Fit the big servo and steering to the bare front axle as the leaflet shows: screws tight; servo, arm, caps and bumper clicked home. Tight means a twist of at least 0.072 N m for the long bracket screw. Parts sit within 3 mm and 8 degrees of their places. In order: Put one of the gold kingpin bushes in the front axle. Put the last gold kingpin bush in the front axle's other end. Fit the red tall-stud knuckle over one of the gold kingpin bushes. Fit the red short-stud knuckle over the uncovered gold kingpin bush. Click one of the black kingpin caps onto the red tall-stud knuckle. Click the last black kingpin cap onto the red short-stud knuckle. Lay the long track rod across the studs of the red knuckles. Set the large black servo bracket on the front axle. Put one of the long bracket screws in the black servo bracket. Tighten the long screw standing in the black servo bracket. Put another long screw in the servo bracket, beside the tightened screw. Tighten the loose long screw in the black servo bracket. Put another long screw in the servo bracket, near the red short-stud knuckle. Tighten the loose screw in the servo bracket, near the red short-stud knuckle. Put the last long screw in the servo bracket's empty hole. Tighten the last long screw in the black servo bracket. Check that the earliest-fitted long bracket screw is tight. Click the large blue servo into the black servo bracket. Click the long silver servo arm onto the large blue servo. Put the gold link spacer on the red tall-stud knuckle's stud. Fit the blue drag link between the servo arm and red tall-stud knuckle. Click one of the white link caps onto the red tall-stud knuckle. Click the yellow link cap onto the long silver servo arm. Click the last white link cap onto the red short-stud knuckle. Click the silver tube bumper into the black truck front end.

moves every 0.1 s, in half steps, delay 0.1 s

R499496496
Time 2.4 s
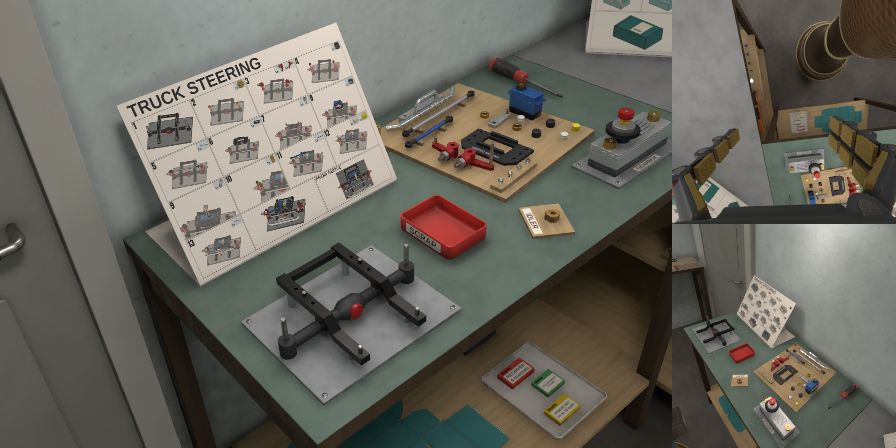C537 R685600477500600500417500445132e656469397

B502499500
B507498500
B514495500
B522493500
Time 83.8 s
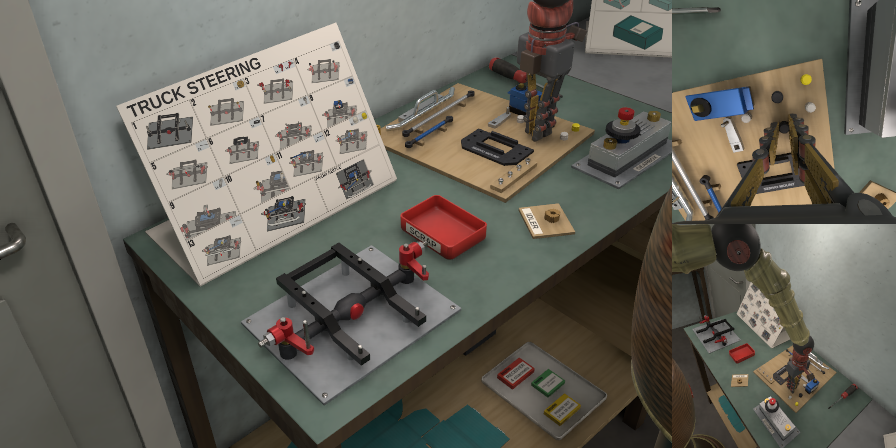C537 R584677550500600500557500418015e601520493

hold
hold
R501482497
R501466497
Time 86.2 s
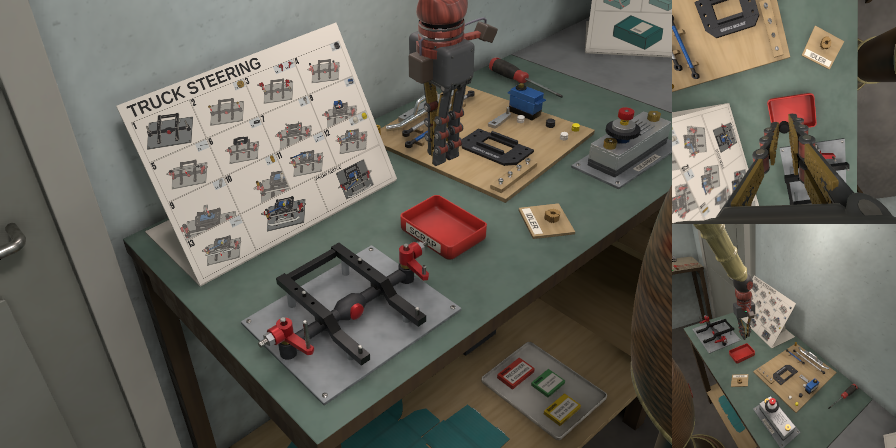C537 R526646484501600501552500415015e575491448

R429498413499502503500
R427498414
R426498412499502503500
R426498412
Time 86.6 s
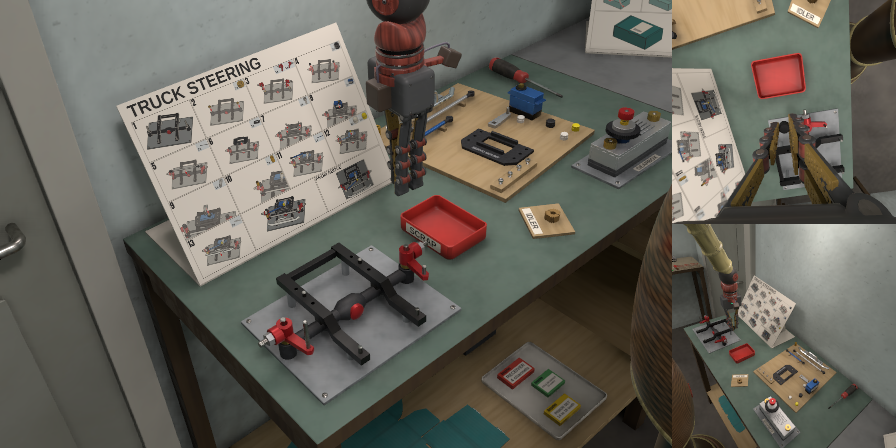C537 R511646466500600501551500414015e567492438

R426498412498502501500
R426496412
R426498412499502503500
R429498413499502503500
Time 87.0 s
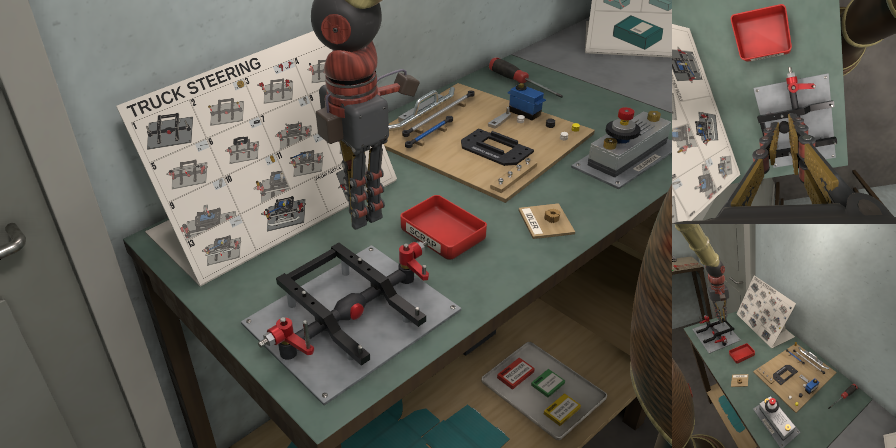C537 R494646448501600500550500414015e558494428

R427498414
R427500414499502503500
R429508415
R435514422498502501500
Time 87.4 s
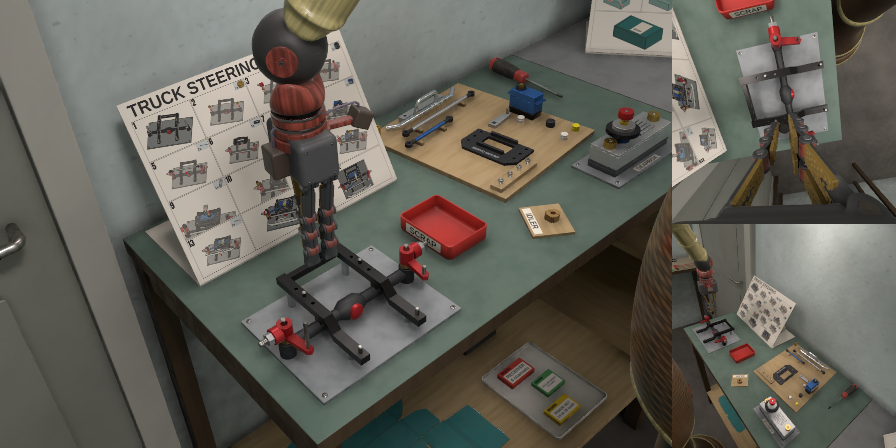C537 R479647429500600501549500413015e550499419

R449526438
R465536456
R483534478
R496526493
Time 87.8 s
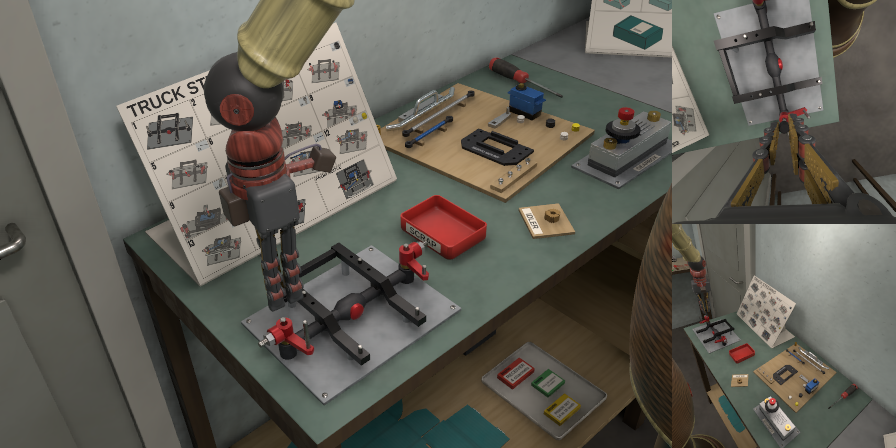C537 R468654417501600500548500412015e541509411

R504516501
R504510501
hold
R502502499
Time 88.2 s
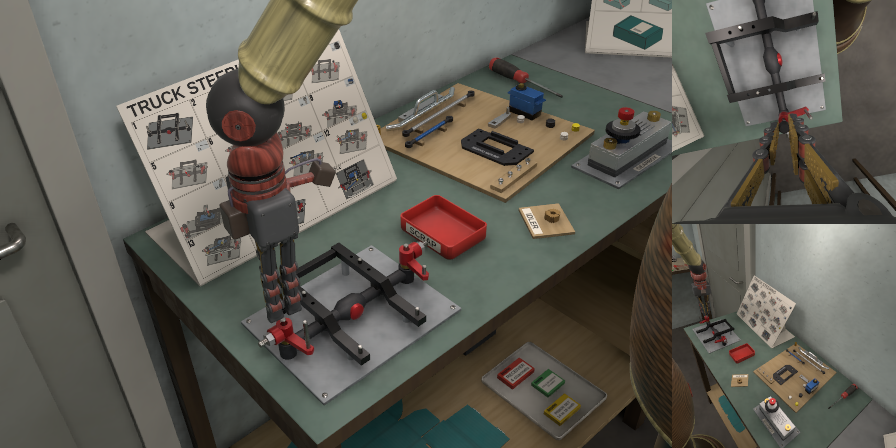C537 R468657417500600499548499412015e540511412

R502498499
hold
hold
hold
hold
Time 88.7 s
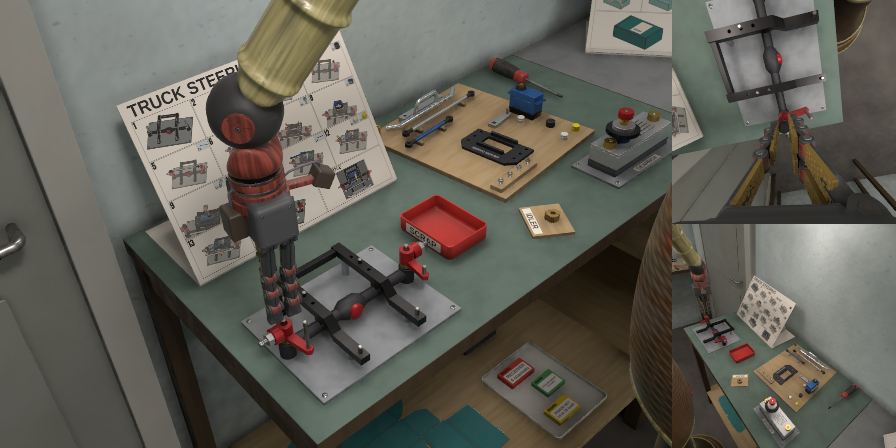C537 R468657417500600500548500412015e540511412

hold
R504496501
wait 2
R504496501
hold
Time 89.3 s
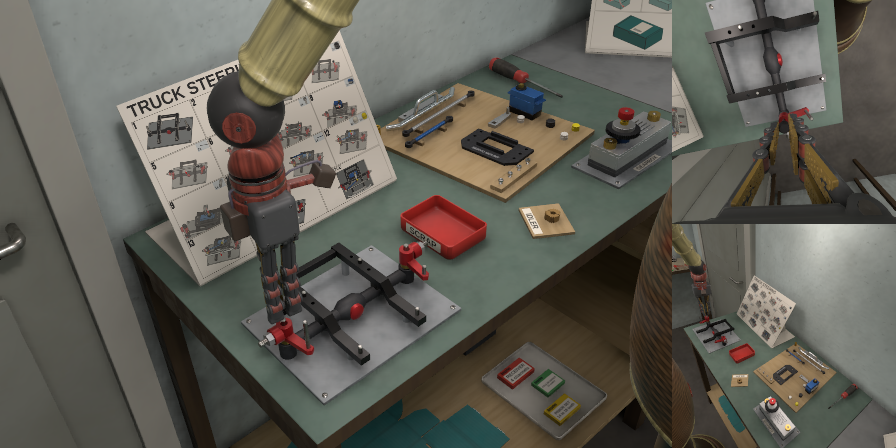C537 R468657418500600500548500412015e540511412

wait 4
R504498499
R504502499
R504506499
R504506499
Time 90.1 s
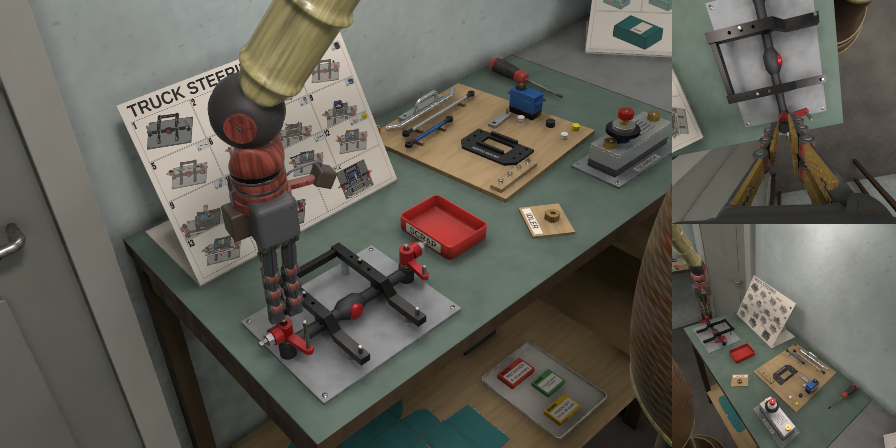C537 R468658418500600500548500412015e540511412

R504506499
R504508499
R504508499
R502508499
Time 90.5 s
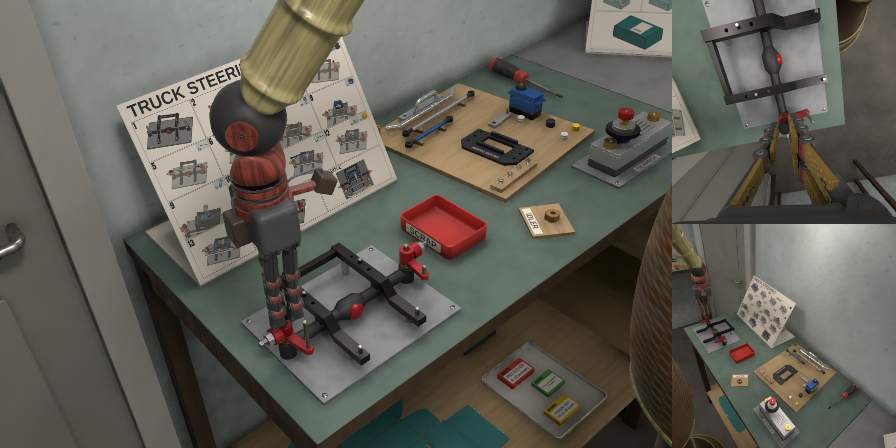C537 R468660418500600500548500412015e539512412

R502508499
R504508501
R504504501
R504496499
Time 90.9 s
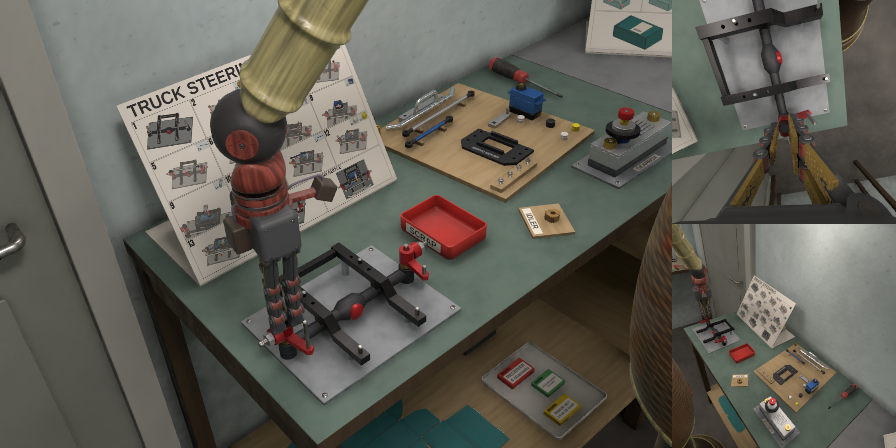C537 R468662418500600500548500412015e538514412

hold
hold
hold
hold
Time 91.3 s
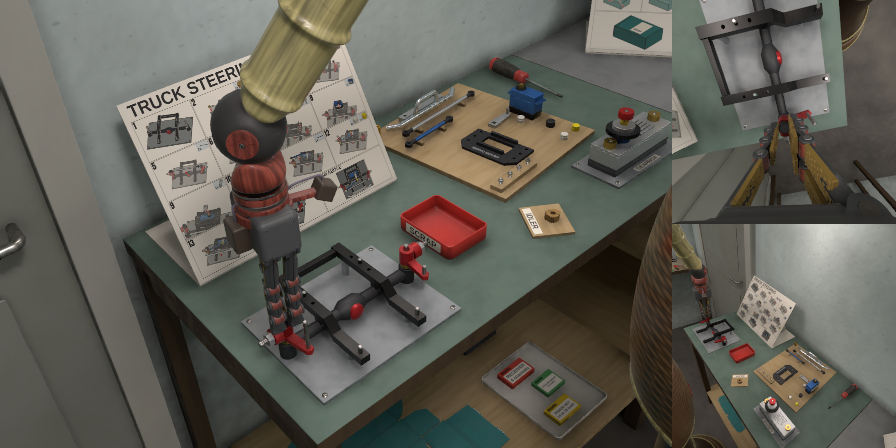C537 R468662417500600500548500412015e538514412

hold
R504500501
R504504501
R504508501
R504512499
R504516499
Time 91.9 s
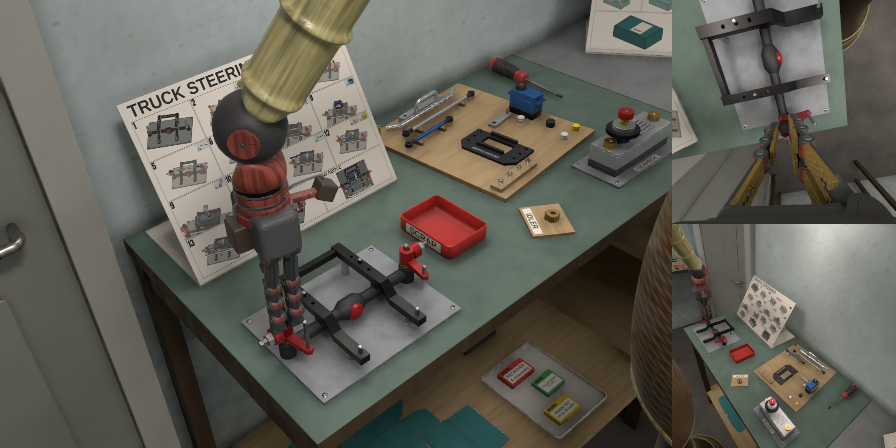C537 R468662418500600500548500412015e538514412

R504518499
hold
hold
R504520501
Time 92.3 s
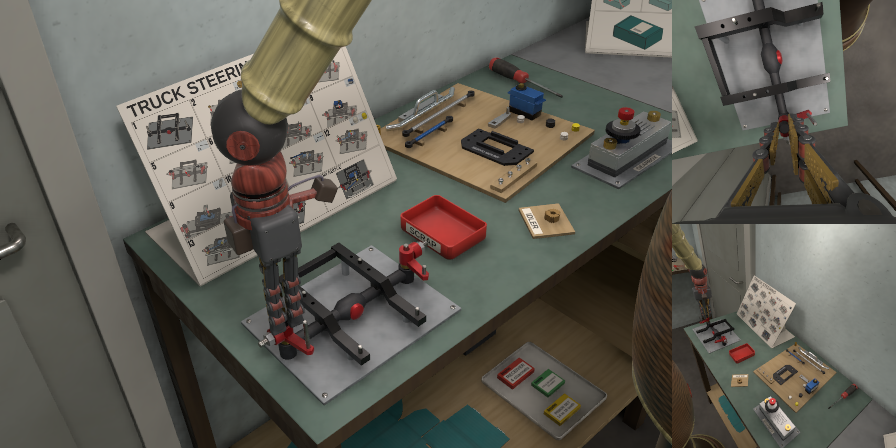C537 R468663418500600500548500412015e537515412

R504522501
R504526501
hold
R504528501
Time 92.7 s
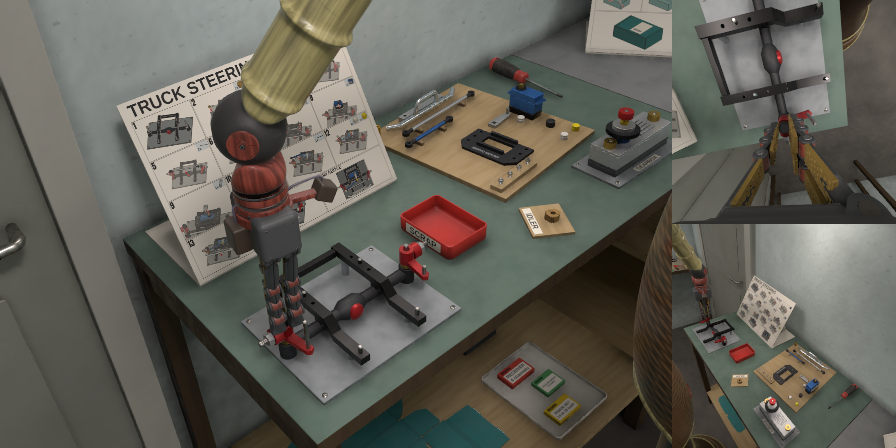C537 R468663418500600500548500413015e537515412

hold
hold
R504516501
R504506501
R504498501
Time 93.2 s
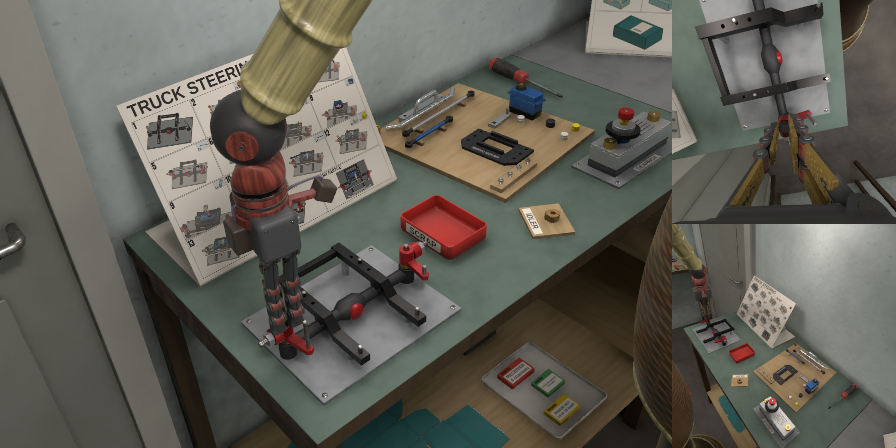C537 R468663418500600500548499413015e537516412

R504490501501502502500
hold
R504488499
hold
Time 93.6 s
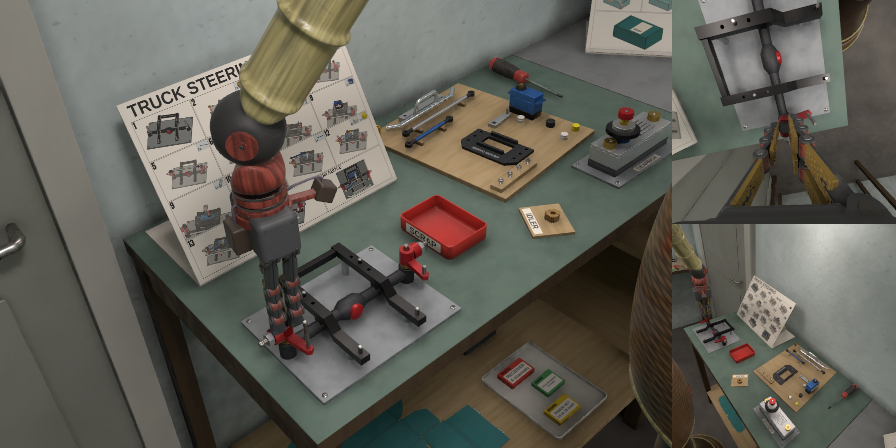C537 R468663418500600500548500412015e538514412

hold
R504492501500500500510
R504494501500500500508
hold
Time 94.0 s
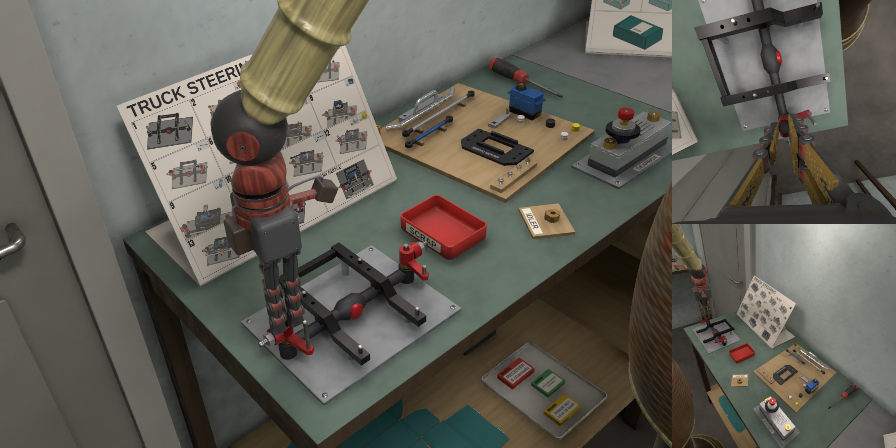C537 R468663418500600500548500412016e538514412

hold
hold
hold
hold
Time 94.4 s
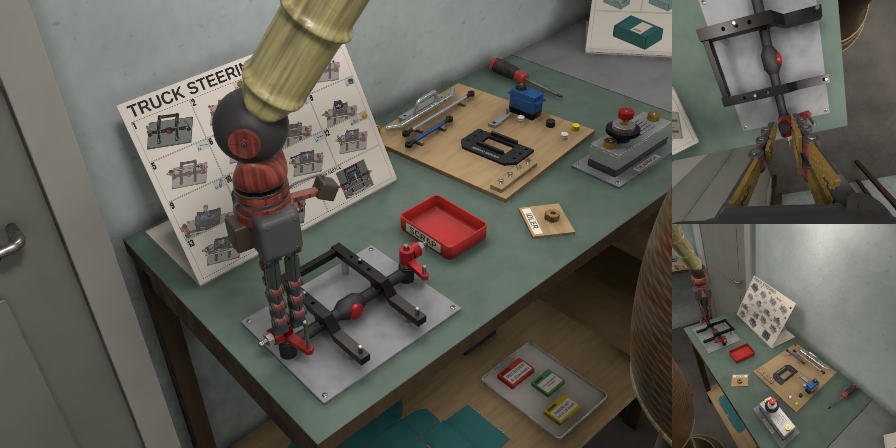C537 R468662418500600500548500412023e538514412

hold
hold
R504496499
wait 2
R504484499
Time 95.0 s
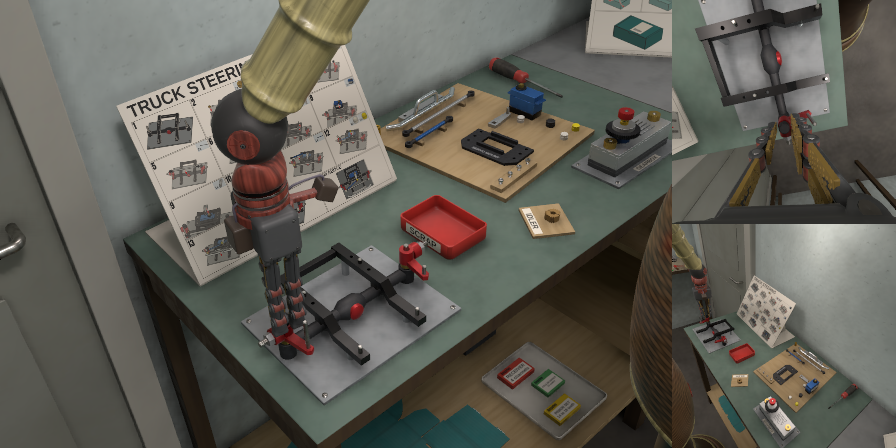C537 R468662418500600500548500412023e538514412

R505468503
R515444514501502502500
R530432528500506500506
R547438550500510500500
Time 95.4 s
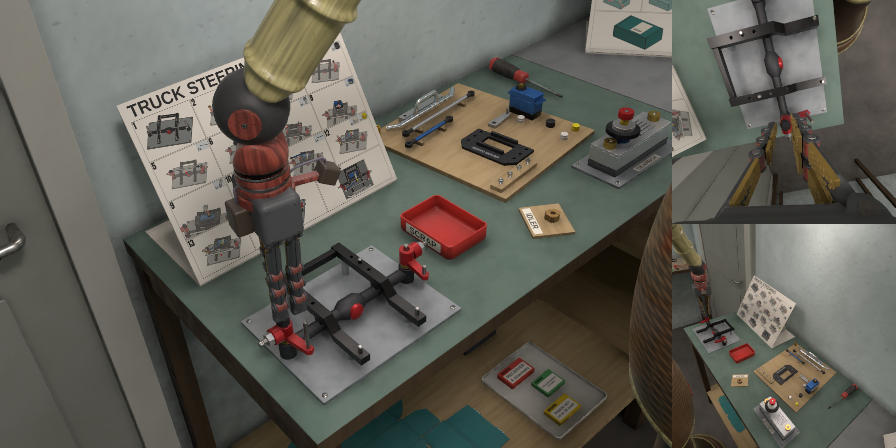C537 R470655419499600500547500412023e541509412

R564456570500514500500
R574476582499516498500
R575488585499516498500
R577496585501516497500
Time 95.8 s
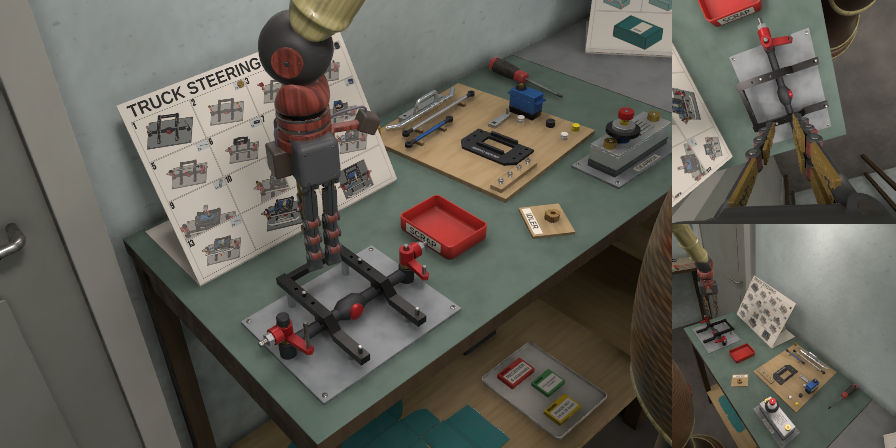C537 R483647434500600499538500407029e550499419

R576496583502516499500
R576496583502516499500
R579496584502516499500
R578496587502516499500
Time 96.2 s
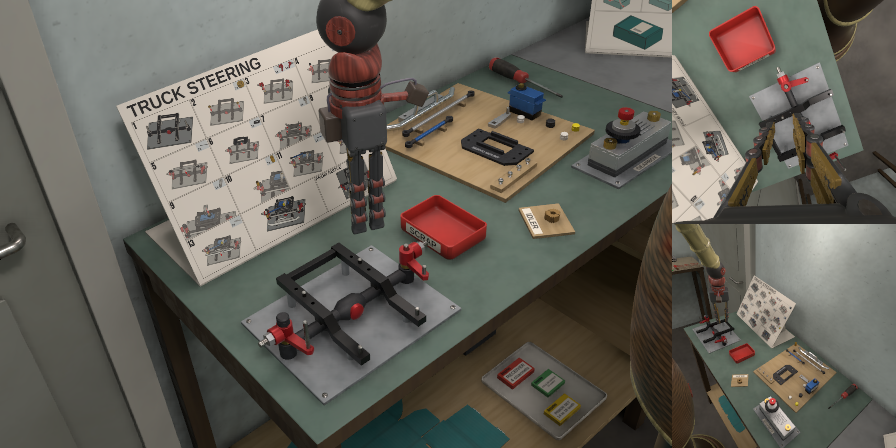C537 R499647452500600499526500404029e559495429

R578498587502516499500
R577498585501516497500
R577498585501516497500
R575496585502516499500
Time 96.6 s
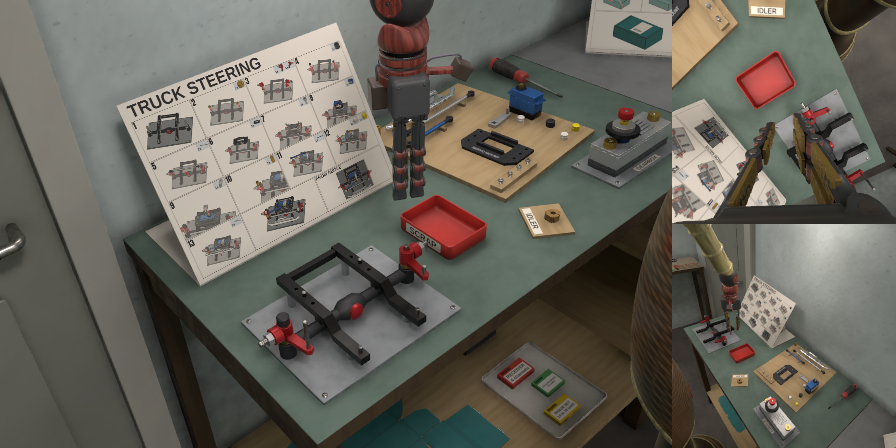C537 R515647470500600499515499401029e567492439

R577496585502518499500
R577496585502518499500
R577498585502516499500
R577498585502516499500
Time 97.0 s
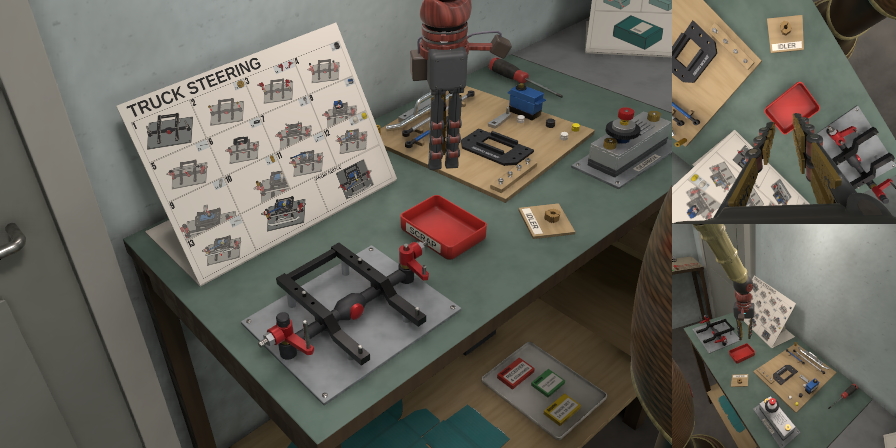C537 R531647489499600500502500400029e575491448

R578498587501516497500
R576496587501516497500
R576496587502516499500
R575496585502518499500
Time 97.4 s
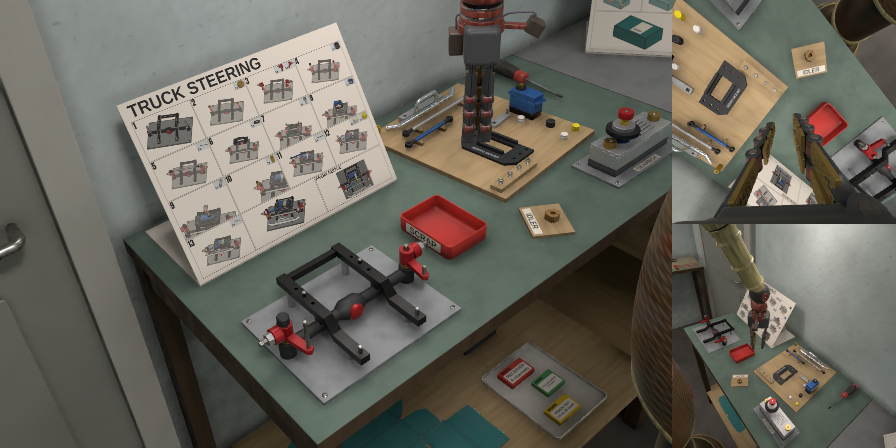C537 R547647507500600499491499400029e584492458

R577498585502518499500
R576498587502516499500
R578498587501516497500
R576496587501516497500
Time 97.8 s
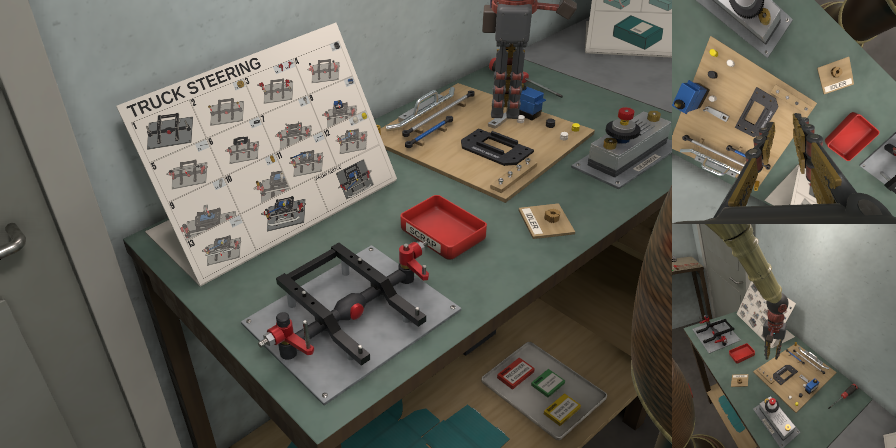C537 R563647525499600499478499402029e593494467

R576498587502516499500
R576498587502516499500
R577504585502516499500
R571512580502516499500
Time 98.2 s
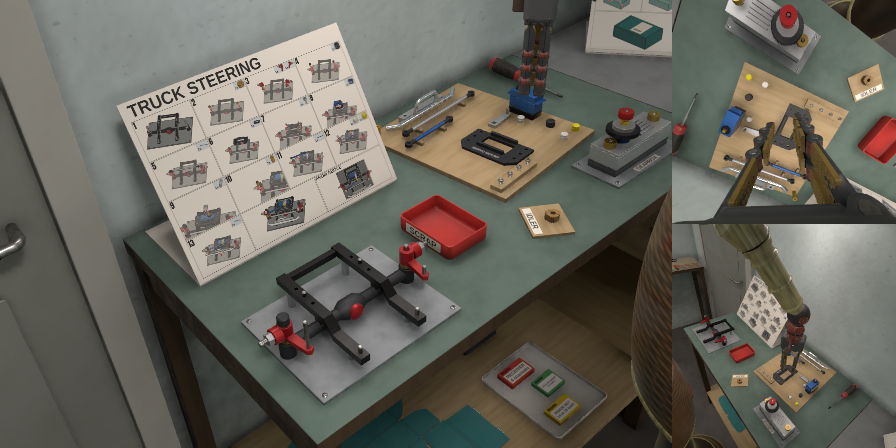C537 R579647543499600499467499406029e601498477

R565520574501514497500
R549532556501512497500
R533538538502508499500
R516536516
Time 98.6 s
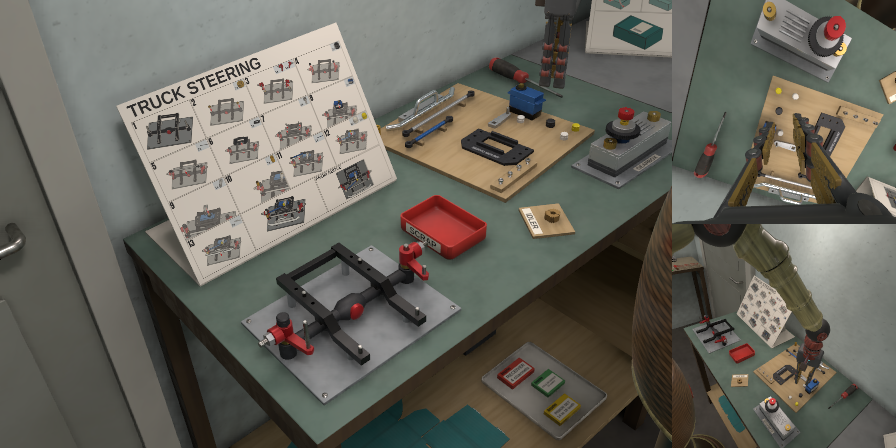C537 R593655558499600499457499410029e609508488

R503526503
R499516496
R499508496
R499504496
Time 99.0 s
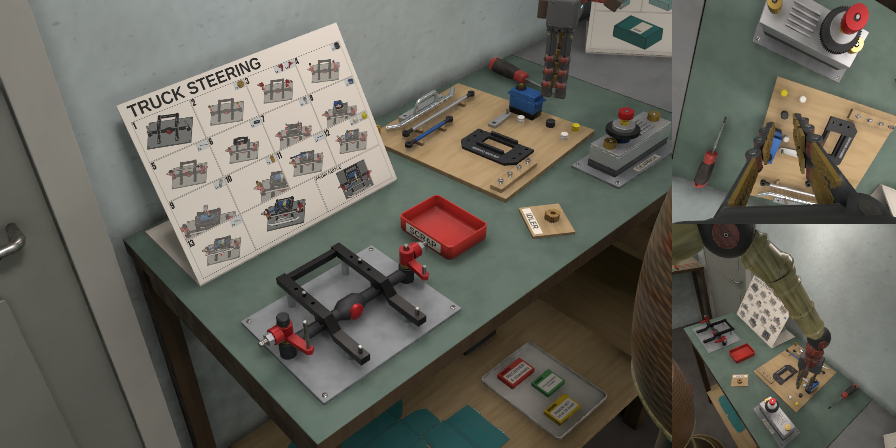C537 R593659559500600500457500410029e609511490

hold
R499498498
hold
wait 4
R496496495
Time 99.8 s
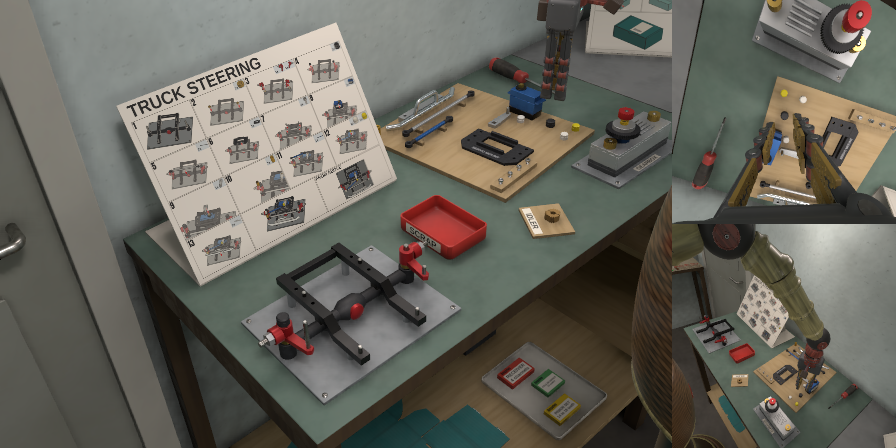C537 R593660559500600500457500410029e608511491

hold
hold
hold
R499508498
R499520498
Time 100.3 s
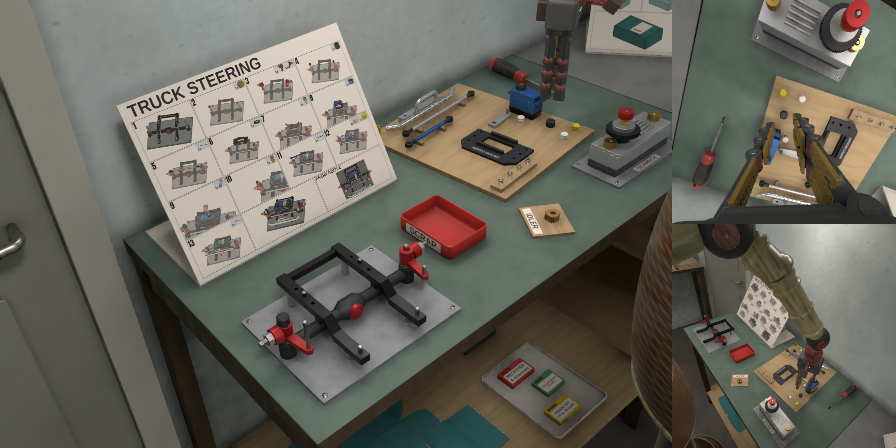C537 R593660558500600500457500410029e608511490

R499538496
R499548498
R501552496
R499544498
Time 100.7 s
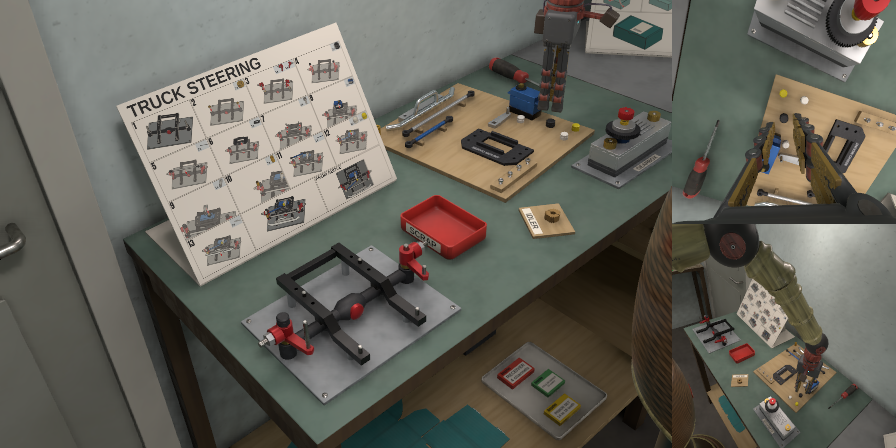C537 R593668558500600499457499410029e607517493

R499530498
R501518496
R501508496
R499504498
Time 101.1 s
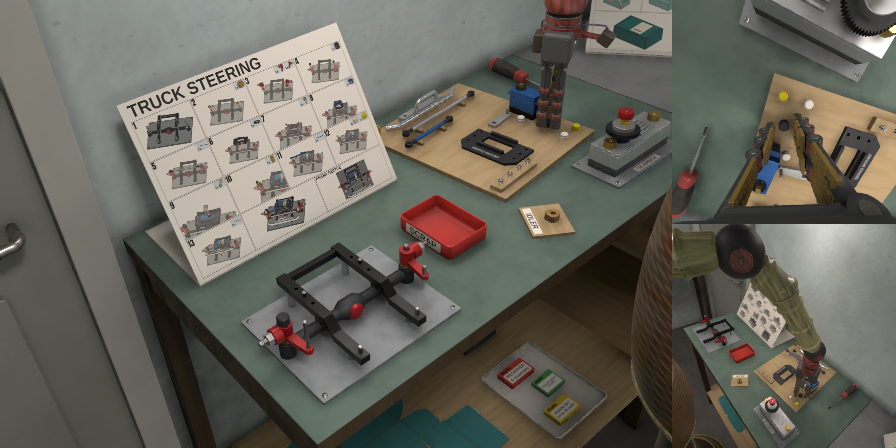C537 R593676558500600499457499410029e607523496

hold
R499500498
R499498496500500500471
hold
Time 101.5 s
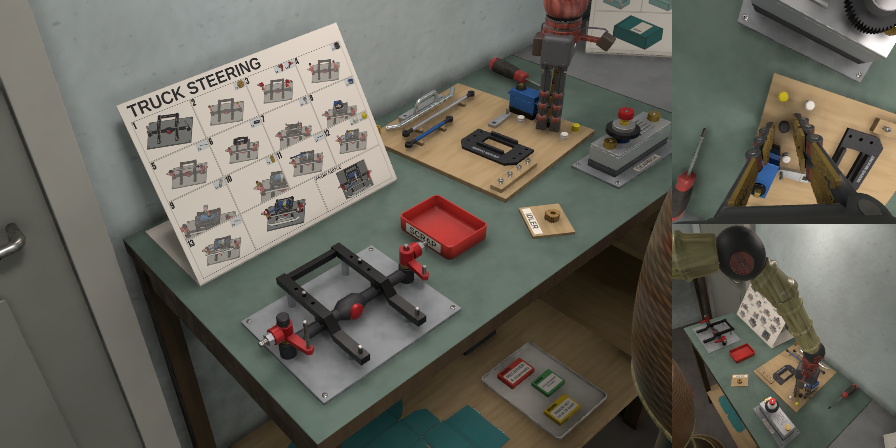C537 R593677559500600500457500410029e607524496

hold
hold
hold
hold
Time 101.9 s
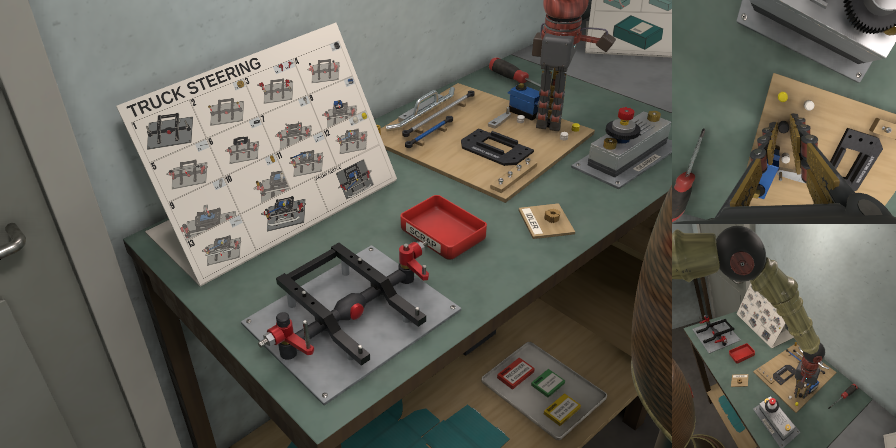C537 R593677558500600500457499410017e607524496

R499496498
hold
hold
hold
